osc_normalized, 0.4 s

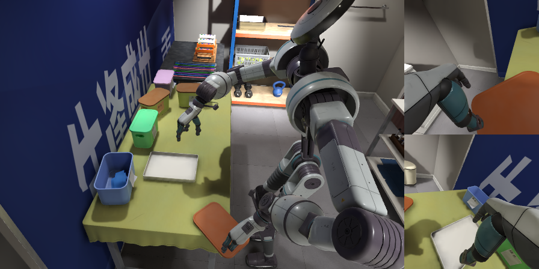R 536 -42 242, -2 3 -100, 84 54 0, 61, tips 21 3 153, 21 113 155, 8 55 93. L 281 435 69, 16 -11 -98, -69 -72 -3, 60, tips 22 -3 153, 21 -113 155, 8 -55 93. Base. Camera 387 1036 1125, 5 -78 -63, -100 -9 2

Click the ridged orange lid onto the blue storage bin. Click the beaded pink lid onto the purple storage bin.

[-0.152, 0.456, -0.298, 0.068, 0.039, 0.113, 0.31, 0.000, 0.059, 0.001, 0.001, -0.077, 0.003, 0.000, 0.000, 0.000, -0.285, -0.015, -0.155, -0.189, -0.184, 0.004, 0.35, 0.000, -0.067, -0.001, 0.004, 0.078, 0.001, 0.000, 0.000, 0.000, 0.000, 0.000, 0.000]
